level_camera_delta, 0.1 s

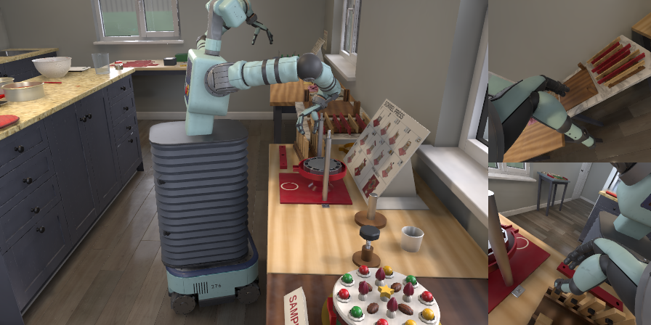R 248 481 1458, 2 90 -43, -100 0 -5, 29, tips 13 19 104, 18 61 106, 3 61 105. L 92 200 2123, 0 100 0, -98 0 -20, 81, tips 13 10 103, 18 -89 104, 3 -90 105. Base. Camera 629, -1 39 92, 100 2 0

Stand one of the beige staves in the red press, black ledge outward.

R500516500500500499501t500500500i500501500m500500500 L500500500 B500500500
